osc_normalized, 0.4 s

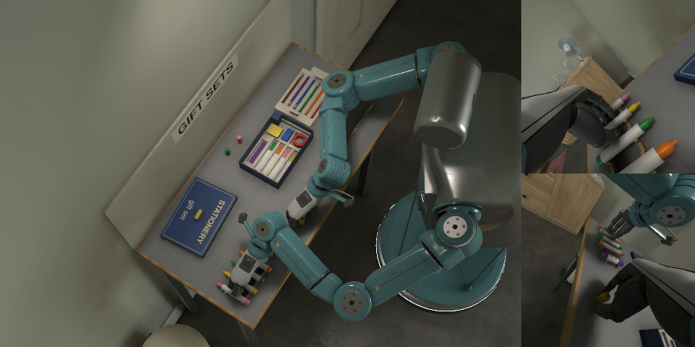R 500 135 25, 1 0 -100, 85 53 0, 13, tips 15 27 124, 16 66 125, 7 43 74. L 654 326 22, 7 12 -99, -49 -86 -14, 20, tips 15 -29 124, 24 -65 125, 7 -64 125. Base. Camera 454 780 1799, 9 -40 -91, -100 -7 -7

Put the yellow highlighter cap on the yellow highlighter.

[0.000, 0.000, 0.000, 0.000, 0.000, 0.000, 0.88, -0.001, 0.025, 0.000, 0.000, -0.037, 0.001, 0.000, 0.000, 0.000, 0.000, 0.000, 0.000, 0.000, 0.000, 0.000, 0.76, 0.004, -0.028, -0.003, 0.000, 0.036, 0.000, 0.000, 0.036, 0.000, 0.000, 0.000, 0.000]
